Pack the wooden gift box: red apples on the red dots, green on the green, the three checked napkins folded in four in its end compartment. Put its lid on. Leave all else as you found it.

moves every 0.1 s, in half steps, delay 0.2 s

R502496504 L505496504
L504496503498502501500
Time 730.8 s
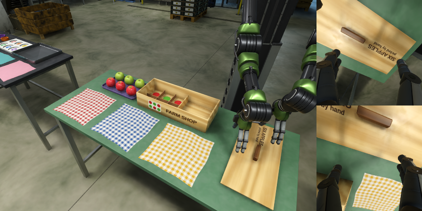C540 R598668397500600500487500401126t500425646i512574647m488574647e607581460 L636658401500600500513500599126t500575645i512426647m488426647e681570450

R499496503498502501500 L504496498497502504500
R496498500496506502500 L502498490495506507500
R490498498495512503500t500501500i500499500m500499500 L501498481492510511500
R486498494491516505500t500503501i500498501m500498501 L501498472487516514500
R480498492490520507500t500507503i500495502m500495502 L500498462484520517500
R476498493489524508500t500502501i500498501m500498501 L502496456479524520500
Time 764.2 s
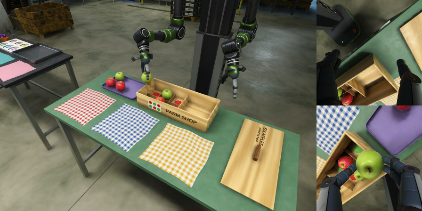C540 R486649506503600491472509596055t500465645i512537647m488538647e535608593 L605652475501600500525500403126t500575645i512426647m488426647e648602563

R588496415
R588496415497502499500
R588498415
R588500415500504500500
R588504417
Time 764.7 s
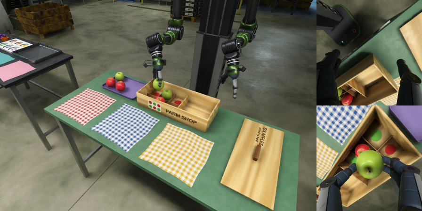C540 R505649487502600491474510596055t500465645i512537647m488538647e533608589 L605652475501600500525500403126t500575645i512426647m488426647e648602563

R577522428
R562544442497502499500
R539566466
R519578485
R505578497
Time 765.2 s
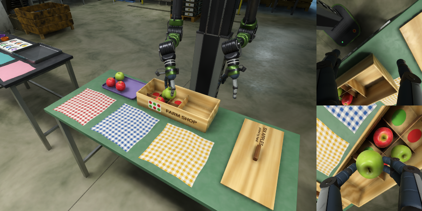C540 R521653471502600491476509597055t500465645i512537647m488538647e532607578 L605652475500600500525500403126t500575645i512426647m488426647e648602563

R501574502
R499564503
R499554503
R499540503
R500528504
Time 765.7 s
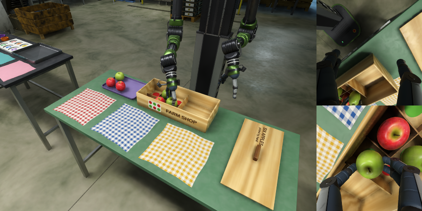C540 R523671469503599490477510597055t500465645i512537647m488538647e532607576 L605652475500600500525500403126t500575645i512426647m488426647e648602563

R502514504
hold
R501500502
hold
hold
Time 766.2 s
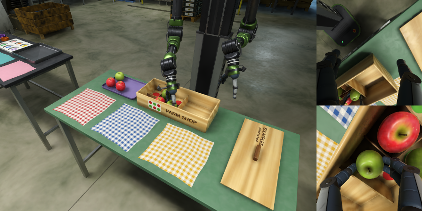C540 R523676469503599490477510597055t500465645i512537647m488538647e532607575 L605652475500600500525500403126t500575645i512426647m488426647e648602563

Rt500507499i500495499m500495500
Rt500501500i500499500m500499500
Rt500498500i500502500m500501500
Rt500497500i500503500m500502500
Rt500497500i500504500m500504500
Rt500494500i500505500m500505500
Ri500503500
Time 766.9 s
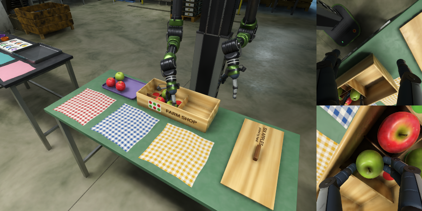C540 R523676469503599490477510597060t500462645i512539647m488539647e532607575 L605652475500600500525500403126t500575645i512426647m488426647e648602563

Ri500501500m500501500
Rm500499500
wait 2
R501492502
R501482502
R499462503
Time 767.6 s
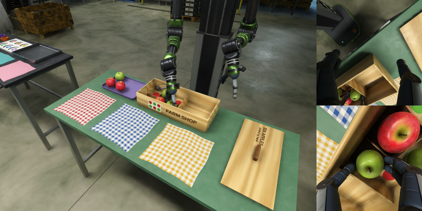C540 R523676469503599490477510597069t500457645i512543647m488543647e532607575 L605652475500600500525500403126t500575645i512426647m488426647e648602563

R499444503
R499422503
R494410506t500499500i500501500m500501500
R470414520500498500500
R441434538t500498500
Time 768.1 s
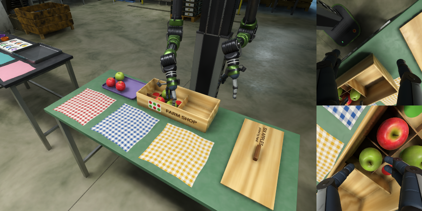C540 R523667469502599490477510597069t500457645i512543647m488543647e532607577 L605652475500600500525500403126t500575645i512426647m488426647e648602563

R415460557500496500500i500501500m500501500
R401482566t500498500i500502500m500502500
R396494569500496500500
R394500570502496499500t500498500i500502500m500502500
R393500568501496502500
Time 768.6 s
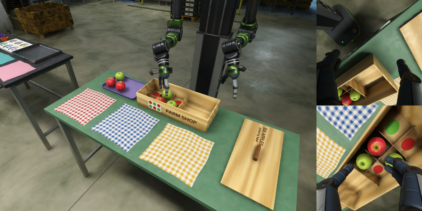C540 R512655476503599490475511596071t500455645i512543647m488544647e531608582 L605652475500600500525500403126t500575645i512426647m488426647e648602563

R393498568501496502500t500498500i500502500m500502500
R394498570501496502500
R394498570500496500500t500498500i500502500m500502500
R394498570500496500500
R394498570501496502500t500498500i500502500m500502500
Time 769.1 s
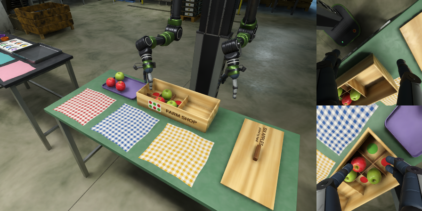C540 R486654492503599490472511595076t500452645i512546647m488546647e529608585 L605652475500600500525500403126t500575645i512426647m488426647e648602563

R394498570501494502500
R394500570t500498500i500502500m500502500
R394500570502496499500i500502500
R396498569502496499500t500498500i500502500m500502500
R395498567501496502500i500502500
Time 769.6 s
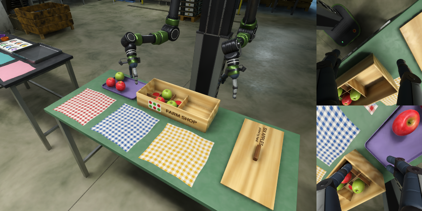C540 R463654507503599490469511594081t500450645i512548647m488548647e523607583 L605652475500600500525500403126t500575645i512426647m488426647e648602563

R399504565501496502500m500502500
R415528557501496502500
R437554543
R466576525
R486582512
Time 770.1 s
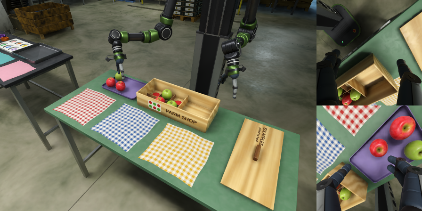C540 R440656521504599490466511593085t500449645i512550647m488550647e510604581 L604652475500600500525500403126t500575645i512426647m488426647e648602563

R500578504
R504566503
R503550501
R503534501
hold
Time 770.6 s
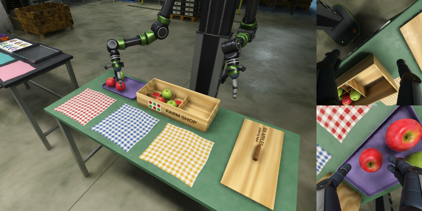C540 R436672525504599490465510593085t500448645i512550647m488551647e505603580 L604652475501600500525500403126t500575645i512426647m488426647e648602563

hold
hold
Rt500504500i500496500m500497500
Rt500505500m500496500
Rt500505500i500496500m500496500
Rt500505500i500495500m500496500
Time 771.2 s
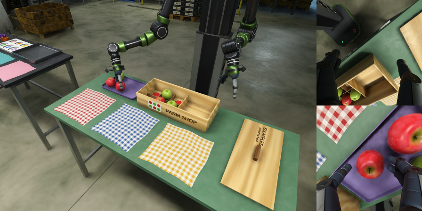C540 R436677525504599491465510593082t500450645i512549647m488549647e504602580 L604652475501600500525500403126t500575645i512426647m488426647e648602563

Rt500505500m500496500
Rt500505500i500495500m500496500
Rt500505500i500495500m500495500
Rt500505500i500495500m500495500
Rt500505500i500495500m500495500
Rt500505500i500495500m500495500
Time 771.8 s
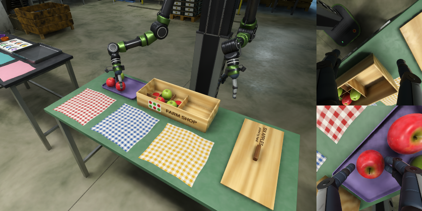C540 R436677525504599491465510593067t500459645i512542647m488543647e504602580 L604652475501600500525500403126t500575645i512426647m488426647e648602563

Rt500505500i500500499m500500499
Rt500504499i500497499m500497499
Rt500509498i500492499m500492499
Rt500513498i500488499m500488499
Rt500512498
Rt500513498i500488499m500488499
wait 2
R503492501
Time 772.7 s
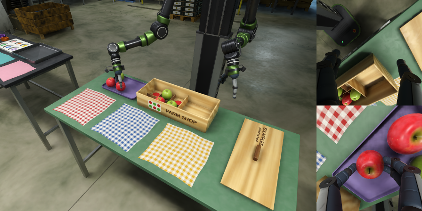C540 R436677525504599491465510593057t500464645i512538647m488539647e504602580 L604652475501600500525500403126t500575645i512426647m488426647e648602563

R503482501
R501464502
R501448502
R501426502
R504412500
R512402496500496500500
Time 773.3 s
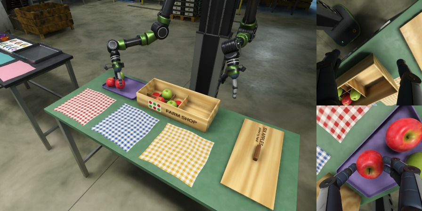C540 R436671525504599490465510593057t500464645i512538647m488538647e505603580 L604652475501600500525500403126t500575645i512426647m488426647e648602563

R525402491500492500500
R551420482500482500500
R580444471502472499500
R601470465503464501500
R612484459503460501500
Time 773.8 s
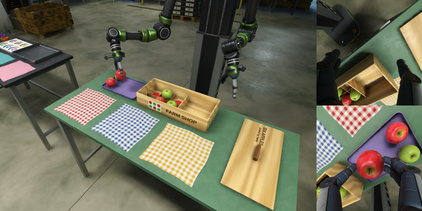C540 R441652522504600491459510591057t500464645i512538647m488538647e509604581 L604652475501600500525500403126t500575645i512426647m488426647e648602563

R616494459503460501500
R615498457502460499500
R614500458502460499500
R616500459501460497500
R614498460501460497500
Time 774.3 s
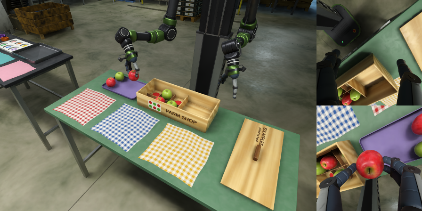C540 R465650513505600494434507575057t500464645i512538647m488538647e518606581 L605652475501600500525500403126t500575645i512426647m488426647e648602563

R616498459501458497500
R614498458500458500500
R615498457499458498500
R616498459501460497500
R614498460501460497500
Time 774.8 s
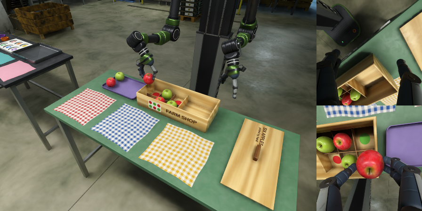C540 R490650503507600497414507551057t500464645i512538647m488538647e524607581 L605652475501600500525500403126t500575645i512426647m488426647e648602563

R614498460501460497500
R614498460500460496500
R614498458500460496500
R612500459500460496500
R599514466498458496500
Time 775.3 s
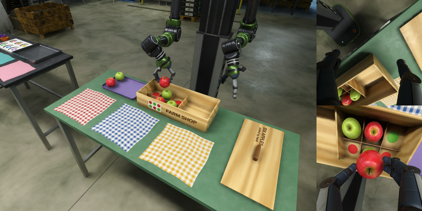C540 R516650494508600501403508522057t500464645i512538647m488538647e527607577 L605652475501600500525500403126t500575645i512426647m488426647e648602563

R581530473498458496500
R552552484496460497500
R528568492496462497500
R509574500496468497500
R501568502497476499500
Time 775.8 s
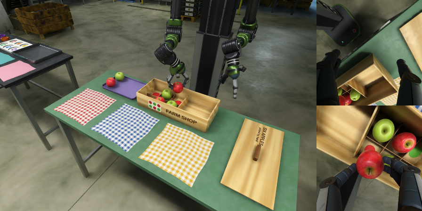C540 R534656487510599503401510491057t500464645i512538647m488538647e529605569 L605652475500600500525500403126t500575645i512426647m488426647e648602563

R499558503497486499500
R501548502
R501540502
R501536502
R499528503
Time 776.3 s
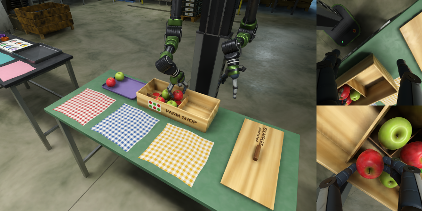C540 R534670487510599503403511477057t500464645i512538647m488538647e529604565 L605652475500600500525500403126t500575645i512426647m488426647e648602563

R499522503
R499512503
hold
R501500502
hold
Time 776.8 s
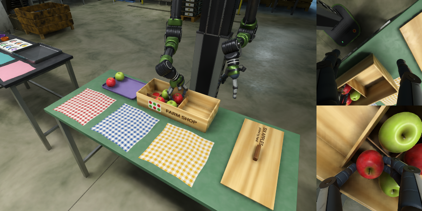C540 R534676487510599503403511477057t500464645i512538647m488538647e529604564 L605652475500600500525500403126t500575645i512426647m488426647e648602563

hold
Rt500510499i500491499m500492499
Rt500503500i500497500m500497500
Rt500499500i500501500m500501500
Rt500498500i500502500m500502500
Rt500497500i500503500m500503500
Rt500496500i500504500m500504500
